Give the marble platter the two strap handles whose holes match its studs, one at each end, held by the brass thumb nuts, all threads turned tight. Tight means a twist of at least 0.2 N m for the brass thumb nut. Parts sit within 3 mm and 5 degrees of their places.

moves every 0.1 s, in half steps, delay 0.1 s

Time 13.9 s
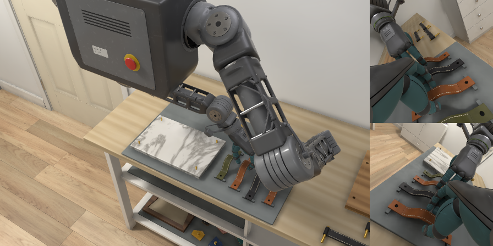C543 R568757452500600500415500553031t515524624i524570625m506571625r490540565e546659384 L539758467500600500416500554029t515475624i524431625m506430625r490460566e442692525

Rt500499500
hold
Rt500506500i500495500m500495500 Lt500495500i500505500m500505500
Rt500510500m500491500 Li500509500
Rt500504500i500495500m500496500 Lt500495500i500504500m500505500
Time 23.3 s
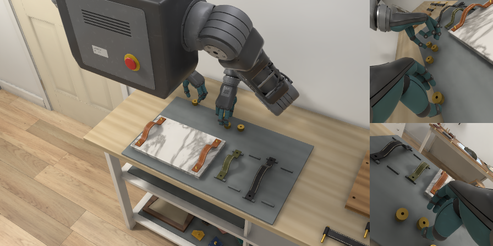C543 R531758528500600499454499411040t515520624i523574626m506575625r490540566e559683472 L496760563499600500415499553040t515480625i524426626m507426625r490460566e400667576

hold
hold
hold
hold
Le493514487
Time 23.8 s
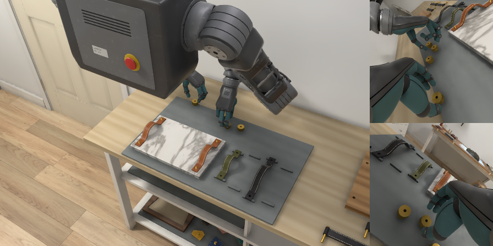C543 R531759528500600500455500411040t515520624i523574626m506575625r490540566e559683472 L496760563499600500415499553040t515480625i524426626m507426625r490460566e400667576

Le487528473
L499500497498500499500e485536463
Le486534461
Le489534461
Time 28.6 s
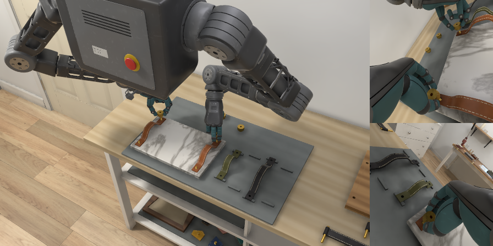C543 R518754503500600500485499401020t515530625i524565625m506565625r490541559e567681461 L462755535500600500402500480021t515471624i524436625m506435625r490459559e356671524

hold
R500500500 L500500500
hold
L503500499
R498502499 L504502500
R498504499 L504504500
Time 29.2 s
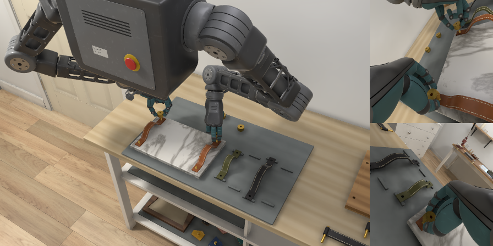C543 R518755503500600500485500401020t515530625i524565625m506565625r490541559e567681461 L463755535500600500402500481021t515471624i524436625m506435625r490459559e356672524

R498508499t501506499 L500508500
R500510500 L500510500
R500512500 L500512500
R500510500 L501508498
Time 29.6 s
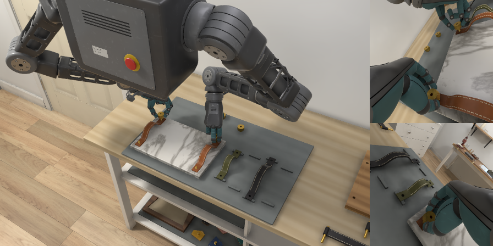C543 R518757503500600500485499401020t515530625i524565625m506565625r490541559e567681461 L463757535500600500402500481021t515471624i524436625m506435625r490459559e357672524

L500506500
R500502500
hold
hold
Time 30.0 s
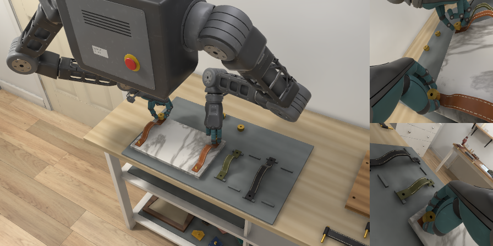C543 R518757503500600500485500401020t515530625i524565625m506565625r490541559e567681461 L463758535500600500402500481021t515471624i524436625m506435625r490459559e357673524

hold
R500502500t501510497i499496499m500495498r500501499 L500502500t500491497i499504499m500504499r500499499
R500504500500504500500t502512496i499495499m500494498r500501498 L500504500500502500500t501489497i499505499m500505499r500499498
R500504500500518500500t502512496i499494499m500493498 L501504498502520501500t501489497r500499498
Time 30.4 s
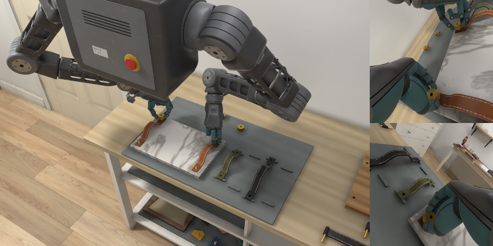C543 R518758503500600500484500401020t516530625i524565625m506565625r490542558e566681461 L463758535500600500402500481020t515471624i523436625m506435625r490458558e357673524

R500500500500536500500r500501498 L503502499502540501500m500506498r500499498
R500500500500556500500 L500500500500560500500e515474611
R501500498501572498500 L500500500500574500500e527472619
R501500498500582500500 L499500502500580500500
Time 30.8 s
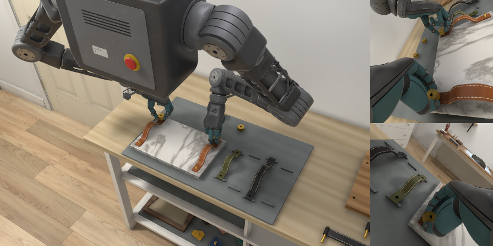C543 R518758503500600500450500414019t516530624i524564626m507564625r490543556e567682454 L463758534500600501402500520019t515471624i523437625m506436625r490457557e360669544

R501500498502586501500 L499500502499580502500
R501500498502586501500 L499502502499586502500e552492574
R502500496500586500500 L499500502499596502500
R501500498500586500500 L500500500499606502500
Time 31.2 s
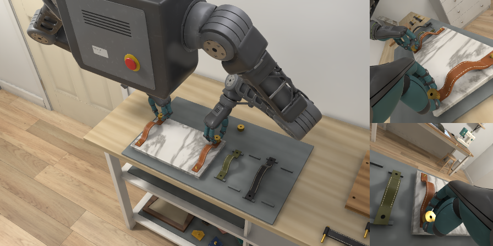C543 R519758503500600500409500458019t516530624i524564625m507564625r490543556e569680439 L462758535500600501431499573019t516471624i523436625m506436625r490457557e370666560

R501500498500586500500 L500500500499614502500t498489497r500500499
R499500497500586500500 L500500500499618502500
R499500497500586500500 L502500501499618502500
R499500497500586500500 L503500499501618503500
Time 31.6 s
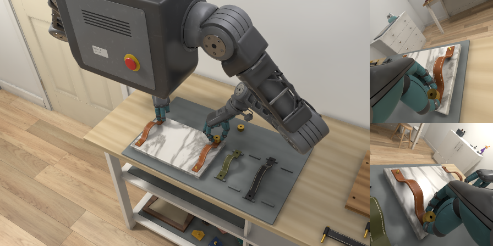C543 R519758503500600500402500519019t515530624i524564625m507564625r490543556e568677423 L462759535501600500505500600019t515470624i523436625m506435625r490457556e388671568

R499500497501586498500 L503500499502620501500
R498500499501584498500e458490424 L503500499502620501500e602508521
R496500498502582501500 L502502496501618503500e602498521
R496500500502584501500 L502500496503618504500
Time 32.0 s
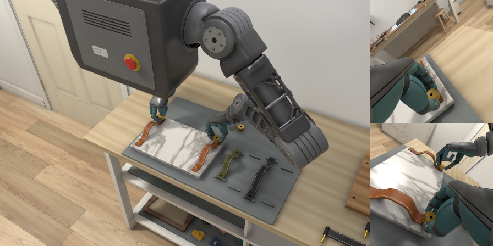C543 R519758503500600500430500571019t515530624i524564625m507564625r490543556e561675408 L462759535501600499578500563019t515471624i523437625m506436625r490457556e408673572

R496500500500584500500e367518423 L502500496504618502500
R495500502501584498500 L502500496502620501500e577488508
R495500502501580498500 L502500496502616501500e579478511
R497500501499564497500 L502500496502598501500e578468515
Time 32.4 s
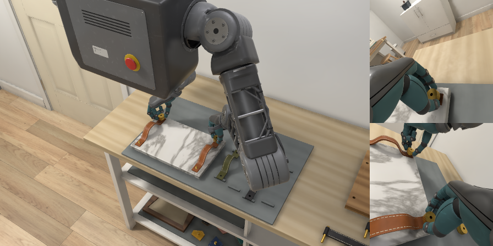C543 R519759502499600501481499598019t515529624i524563625m507564625r490543556e530678395 L463759535500600500599500485019t515471624i523437625m506436625r490457556e424670575

R497500501498546499500 L501500498502574501500e563468512
R497500501498524499500 L501500498500542500500
L499500497500516500500
hold
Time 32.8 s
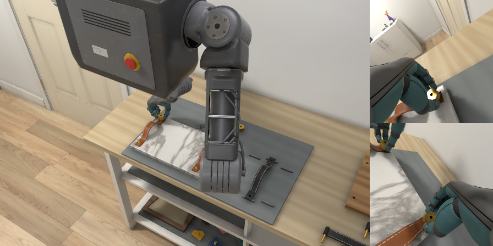C543 R519759502500600500502500600019t515529624i524563625m507564625r490543556e513677394 L463759535500600500588500452019t515471624i523437625m506436625r490457556e432665576

R498500499501500498500
hold
hold
Rt502511498i499496499m499496499 Lt498492498i500504499m500504499
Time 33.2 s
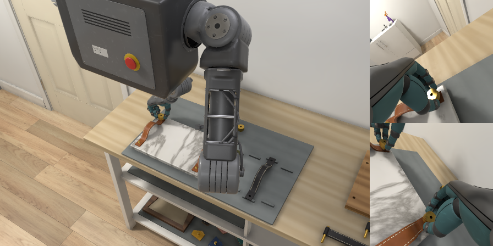C543 R519759502500600500502500600019t515529624i524563625m507564625r490543556e513677394 L463759535500600500588500452019t515471624i523437625m506436625r490457556e432666576

Rt501504499i500499499m500498499 Lt499497499i500502499m500502499
Rt500499500i500501500m500501500 Lt500501500i500499500m500499500
Rt500497500i500503500m501503500 Lt500503500i499497500m500497500
Rt500496500i500504500m500504500 Lt500504500i499496500m500496500
Li500497500
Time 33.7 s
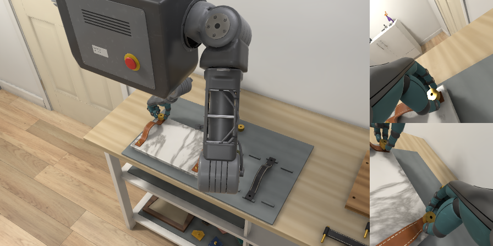C543 R519759502500600500502500600024t515527624i524566625m507567625r490543556e512677394 L463759535500600500588500452024t515473624i523434625m506433625r490457556e432666576

Ri500503500m500502500r500500501 Lt500501500i500497500r500501502
Rr500498505 L502500501r500501505
R500500500500498500500r500499505 L502500501500498500500i500499500r500501505
R500500500500482500500r500499505 L500500500500478500500t500501500r500501505
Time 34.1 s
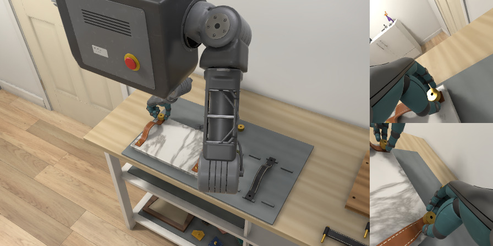C543 R519759502500600500502500600029t515525624i524569625m507569625r490542559e513677394 L463759535500600500588500452029t515475624i523431625m506431625r490458559e432666576

R502498501500462500500r500499505 L500500500500452500500r500501505
R502498501500436500500e658502520 L502500501501426498500r500501504
R501498503500416500500r500499503 L501500503499406497500r500501503
R500500500499402502500e697482576 L498500504498394499500
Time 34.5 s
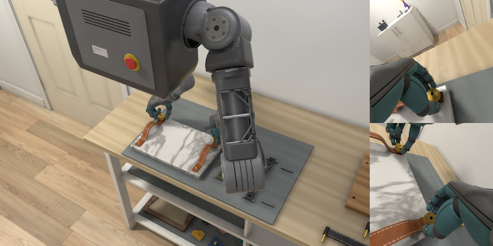C543 R518758502501600500470500595030t515524624i524569625m507569625r490541565e541677398 L463759535500600500599500489030t515476624i523431625m506431625r490459565e425668576

R505502498497394501500 L500500504498386499500
R506502496499388502500e617488600 L499500502498382499500
R504500497499384502500 L497500501498378499500
R497500501499380502500 L496500500498376499500e400492494
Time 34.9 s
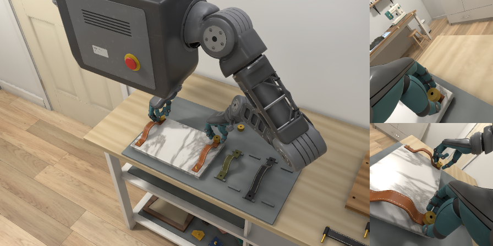C543 R519758502501600500413501549030t515524624i524569625m507569625r490540566e567675418 L463759535500600500576500565030t515476624i523431625m506431625r490460566e408670575

R498500504499376502500 L497500501501376498500
R498498504499376502500 L497500501501376498500
R497498501499376502500 L497500496499374497500
R497498501499378502500 L497500496499378497500
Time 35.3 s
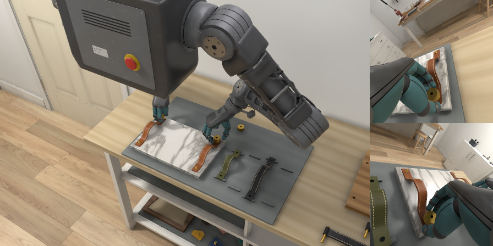C543 R519758503500600501406501466030t515524624i524569625m507569625r490540566e570680440 L462759535499600501497499600030t515476624i523431625m506431625r490460566e386667571

R498500504500382500500 L499500497499384497500
R498500504498386499500 L501500498500392496500
R496500503498388499500 L500500496500404496500
R496498503498388499500 L501498494499414497500
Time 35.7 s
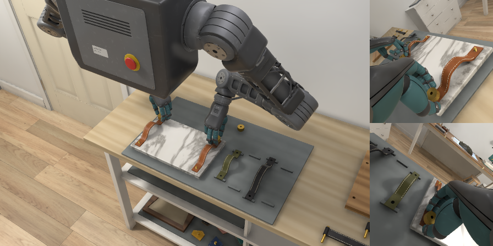C543 R519758503500600500462500408030t515524624i524569625m507569625r490540566e568681459 L462759535499600500425499566030t515476624i523431625m506431625r490460566e370663563

R499498502500392500500 L503498495499422497500
R499500502500396500500t500502500i500499500m500499500 L504498493499426497500i501501500m500501500
R497500501500408500500t500505500i500495500m500495500e498482557 L503500495501432498500t500496500i501505500m500505500
R497500501500424500500t500505500m500495500e507466569 L502500496501442498500i500505500
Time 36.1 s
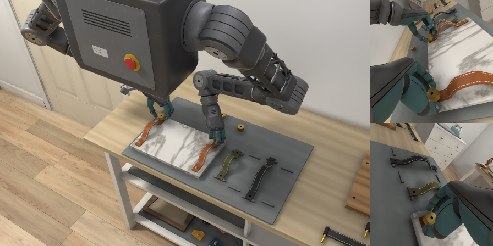C543 R518758503499600500536500407028t515525624i524569625m507569625r490540566e566679471 L462758535500600499401500517029t515476624i524431625m506431625r490460566e361667547

R500500500500452500500t500505500i500495500m500495500e509466556 L501500498503462499500t500496500i500505500m500505500
R502500501501480498500t500502500m500499500 L500500500502482501500t500496500i500505500m501500500
R500500500500496500500t501504499m500497499r500500499 Li500501500m500499500
Rt501508498i499498499m500496498r500500497 Lt500498499i499502499m500503498
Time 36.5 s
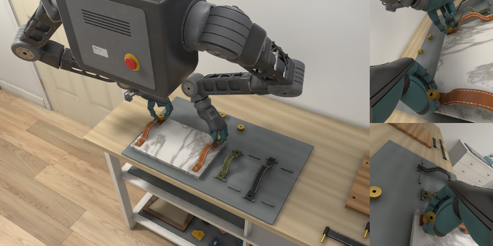C543 R518758503500600500562500421021t515528625i524564626m507565626r490540566e567674478 L463758535500600500400500493022t515472624i524436626m506434626r490460566e358669538

Lt500494498i499504498m500507498r500500497
R500500500500516500500t500509498i500496499m499494498r500500497e503496504 L500500500501512498500m500506498
R500500500500540500500r500500497 L500500500500532500500i499505499r500500497
R500500500500566500500 L499500502500550500500t501494499r500500497e521480578
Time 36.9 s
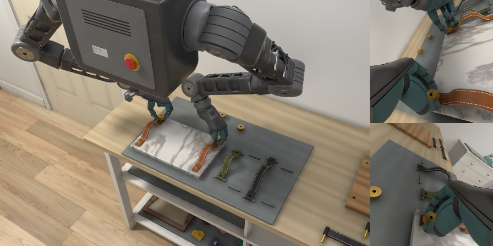C543 R518758503500600500556500417020t515529625i524563625m506565626r490540562e568674478 L463759534500600500400500499020t515471624i524437625m506435625r490460563e359668543

R500500500500586500500t502509498i499497499m500494498r500500497 L499500502500564500500
R501500498500598500500 L497500501500572500500t500492498r500500497e542474589
R500500500500608500500r500501497 L498500504502580501500t500490498m500505499r500499497
R501500498500612500500 L499500502501586503500t499490497i499506498
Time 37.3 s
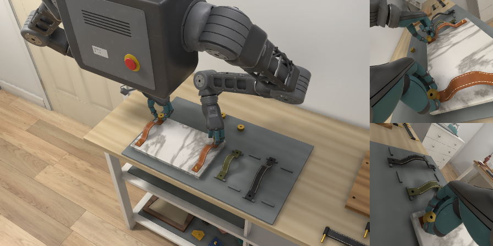C543 R518758503500600500497500400019t514530625i524563625m506565626r490540559e571676467 L462759534500600500410500543020t516471624i524436626m506436625r490460560e367663560

R501500498500612500500t501510497i499496499 L499500502499598502500r500499498
R501500498500612500500r500501499 L500500500499608502500m500506498r500499498
R501500498500616500500m500494498e526486405 L502500501499616502500
R501500498502618501500t502512497i499495499m500493498r500501499 L502500501499622502500
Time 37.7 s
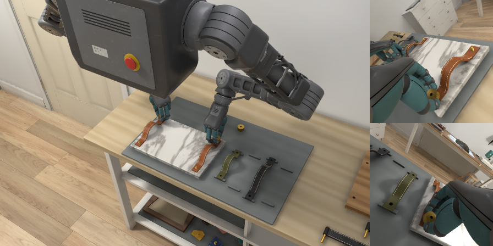C543 R519758503501600500425500433019t514530624i524563625m506565626r490542557e575675450 L462759535500600501460499592020t516471624i524437625m506436626r490458557e382665570

R498500499502620501500r500501499 L502500501499626502500t499491498r500499499
R498500499500620500500m500493497 L503500499501628503500
R498500499500616500500 L503500499501622503500
R500500500503610499500 L503500499502616501500
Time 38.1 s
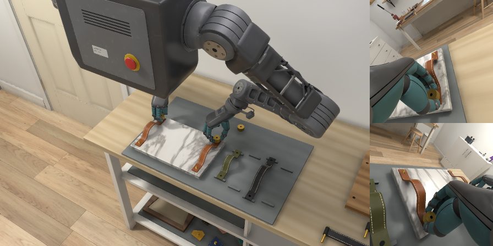C543 R519758503500600499401500513019t514530624i524563625m506564626r490543556e577671429 L462759535501600500545500589020t516471624i524437625m507436625r490457556e403669575

R498500499503602499500 L503500499502608501500e594498510
R498500499503594499500 L504500497502604501500
R497500501502590501500 L504500497502600501500
R495498502502588501500e389532405 L504500497502596501500e571492502
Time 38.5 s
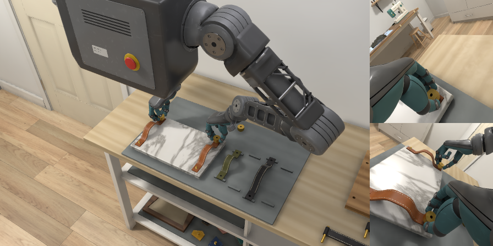C543 R519759503500600500433500574019t515530624i524563626m506564625r490543556e569670412 L462759535501600500594499534020t516472624i524437625m507436625r490457556e420668576

R495498502502588501500t501510497m500494498 L504500497502594501500t499489497i500504499
R497498501501582498500t501507498i499497499m500496499 L502500496502590501500t499494499i500503500m500503499
R499500502501568498500t501502500i500501500m500499500 L502500496502580501500t500499500i500501500m500501500
R500500500501542498500t501499500i500502500m500502500 L502500496502550501500t500502500i499498500m500498500
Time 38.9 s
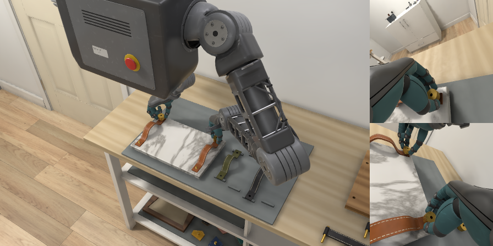C543 R519759502500600500486500599020t514529624i524563625m506565626r490543556e539676396 L462759535500600500596500470020t516472624i524437626m507436625r490457556e431666577

R500500500500500500500t501497500i500504500m500504500 L502500496500500500500t500503500i499496500m500496500
R499500502498462499500t501496500i500505500m500505500 L502500496498454499500t499503500m500496500
R501500503498434499500e640482551 L502500501498424499500
R500500500500422500500m500501500r500499504 L501500503500414500500i500498500m500498500r500501502
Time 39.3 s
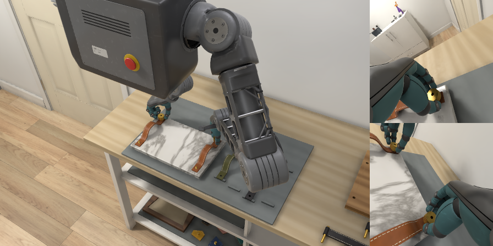C543 R519759502500600500480500598028t515526625i524568625m506569626r490543556e549675400 L463759535500600500597500477028t516475624i523433626m507432626r490457556e428667576

R501500498500416500500r500498506 L499500502500410500500
R504500497500414500500r500497507e621466593 L500500500500408500500r500501505
R503500499499414502500r500499505 L499500502498406499500r500501505
R501500498499408502500r500500504e558490588 L497500501499402497500t499500500i501499500r500501506
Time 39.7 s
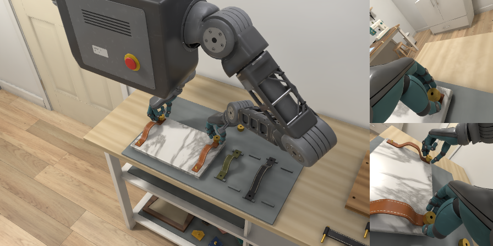C543 R519758503501600501429500570030t515524625i524569626m506570626r490540563e574669418 L463759535500600500591500541030t516476625i523432626m507431625r490459560e416669576

R500500500499398502500 L497500501499398497500r500501505
R497498501499390502500 L498500499498390499500i500499500
R496498503499382502500 L497500501498382499500e401486487
R496498503499378502500 L498500499500376500500
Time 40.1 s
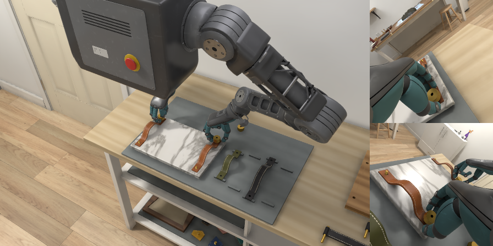C543 R519758503501600501400501506030t515524625i524569626m506570626r490541566e579671436 L462759535500600500538500593030t515476625i524431626m507431625r490460565e397668574

R496500503497376501500 L497500501501376498500
R497500501497378501500 L498500499499380497500
R497498501497384501500 L498500499499388497500
R499498502498388499500 L499500497499396497500
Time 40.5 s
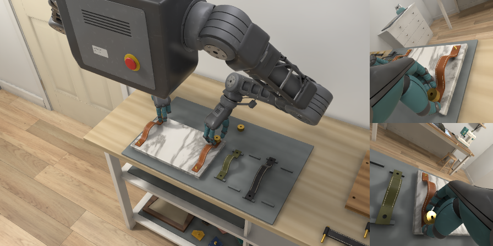C543 R519759503500600501430500429030t515524625i524569626m506570626r490541566e575675456 L462759535499600500454499589030t515476625i523431626m507431625r490460566e377664568

R499498502498388499500 L501500494500406496500
R497500501500388500500 L501498494500414496500
R497500501500392500500 L503498495501422498500
R499500502498396499500t500502500i500498500m500498500 L503500495501426498500t500498500i500502500m500502500
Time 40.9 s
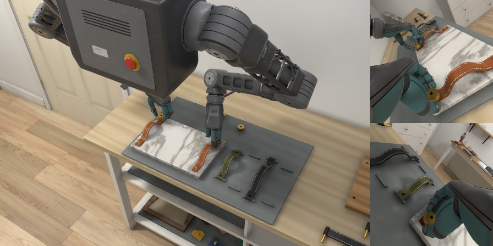C543 R518758503499600501500501400030t515524625i524569626m506570626r490541566e570675472 L462759535500600500409500541030t515476625i523431626m507431625r490460566e365664557

R499498502498408499500t500506500i500494500m500494500e486478567 L503500495501432498500t500494500i500506500m500505500
R497498501498426499500e494460578 L499500497501442498500m500505500
R500498500500452500500t500505500i500494500m500494500e497462563 L500500500500462500500t500495500i500506500m500503500
R502500501500478500500t500503499i499498499m500498499 L500502500502482501500t500499499i500501499
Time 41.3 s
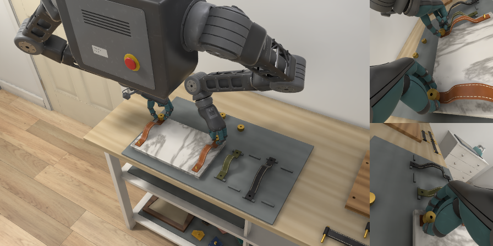C543 R518758503500600500557500418022t515528625i524565626m506565626r490541566e568669486 L463758534500600500400500498022t515472625i524435626m507434626r490460566e359669540

Rt500507498i499497499m500497498r500500499 Lt501495498i500503499m499504498
Rt501512496i499496498m500495497r500500497 L500500500t501492498i499504499m499505498r500500497
hold
R500500500500516500500t500512497i499494499m500494498r500500497 L500500500500512500500i499504499r500500497
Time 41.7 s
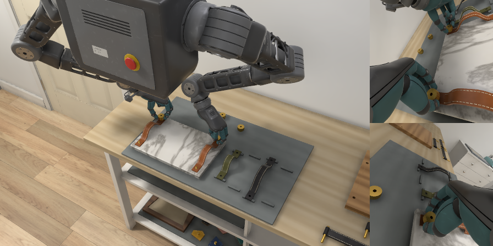C543 R518758503500600500562500421019t515529624i524564625m506564625r490541564e568668486 L462758535500600500400500493020t515470624i524436626m506435625r490460564e358669538

R500498500500540500500r500500497 L502500501500530500500r500500497
R500498500500566500500 L501500503500550500500e522478576
R500500500500586500500r500500497 L500500500500564500500r500500497
R501500498500598500500 L500500500500572500500t500491498i499505499r500499497e543474592
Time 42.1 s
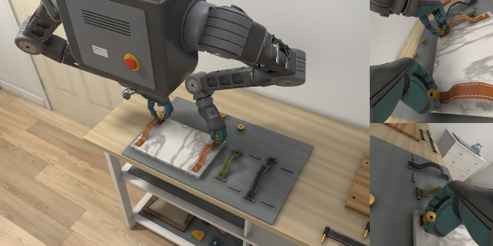C543 R518758503500600500532500405019t515530624i524563626m506565626r490541560e571670480 L462759535500600500402500518020t516471624i524436625m506435625r490460560e363666552

R501500498500608500500t501511497r500501497 L499500502500580500500t500490497m501504498
R501500498500612500500 L500500500499586502500t499489497i499505498r500499498e558490568
R500500500500612500500 L500500500499596502500r500499498
R498500499500612500500r500501499 L500500500499608502500t499491497i499506498m500505498
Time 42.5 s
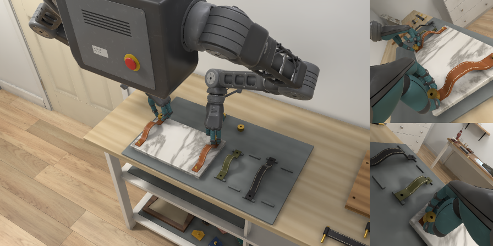C543 R518758503500600500457500410019t514530624i524563626m506564626r490542557e577671465 L462759535500600501428499569019t516470624i523436625m506435625r490458557e374663566

R498500499502614501500e531488404 L502500501499618502500r500499499
R499500497502618501500 L503500499499622502500
R500500500500620500500 L503500499500626500500
R500500500500620500500 L501500498502626501500
